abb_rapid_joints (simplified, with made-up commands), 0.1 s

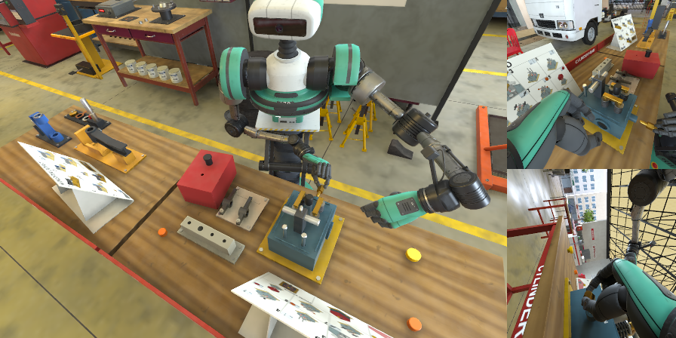R joints -6 12 -66 115 -64 -34 16, 303 161 867, 82 10 -56, 23 84 49, 3, tips 17 34 124, 17 58 125, 7 45 62, -10 43 56, -22 42 50. L joints 66 46 -37 65 107 -103 -30, 505 274 1041, -47 -27 -84, -51 86 1, 12, tips 15 -28 124, 15 -66 126, 6 -43 74, -10 -40 66, -22 -39 60. Torso joints 276. Base. Camera 938 73 1647, -66 -19 -73, -17 98 -10
T_ROB_R: MoveAbsJ [-6.2,11.6,-65.7,115.0,-64.3,-34.2,15.9], v10, fine, tool0;
T_ROB_R: g_MoveTo 2.6;
T_ROB_R: Set_thumb [16.9,34.1,123.5];
T_ROB_R: Set_index [16.6,58.1,125.1];
T_ROB_R: Set_middle [6.6,45.3,62.5];
T_ROB_R: Set_ring [-9.9,43.1,55.9];
T_ROB_R: Set_little [-22.0,42.1,50.5];
T_ROB_L: MoveAbsJ [66.5,46.4,-37.2,64.6,107.1,-102.7,-30.4], v10, fine, tool0;
T_ROB_L: g_MoveTo 12.1;
T_ROB_L: Set_thumb [15.1,-27.8,124.0];
T_ROB_L: Set_index [14.9,-66.4,125.5];
T_ROB_L: Set_middle [6.1,-43.3,73.7];
T_ROB_L: Set_ring [-10.0,-40.2,66.2];
T_ROB_L: Set_little [-21.6,-38.8,59.9];
Set_torso [276.2];
Set_base [0.0,0.0,0.0];

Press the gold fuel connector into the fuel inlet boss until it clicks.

T_ROB_R: MoveAbsJ [-6.1,11.7,-65.6,115.1,-64.5,-34.0,16.0], v10, fine, tool0;
T_ROB_R: g_MoveTo 0.0;
T_ROB_R: Set_thumb [16.9,50.1,117.5];
T_ROB_R: Set_index [18.6,42.4,118.3];
T_ROB_R: Set_middle [6.6,45.5,63.1];
T_ROB_R: Set_ring [-10.0,43.3,55.8];
T_ROB_R: Set_little [-21.6,42.1,50.4];
T_ROB_L: g_MoveTo 11.7;
T_ROB_L: Set_thumb [15.2,-27.5,124.1];
T_ROB_L: Set_index [14.6,-66.2,125.5];
T_ROB_L: Set_middle [6.0,-43.4,74.0];
T_ROB_L: Set_ring [-10.1,-40.3,65.6];
T_ROB_L: Set_little [-21.3,-38.8,60.0];
Set_base [0.0,0.1,0.0];
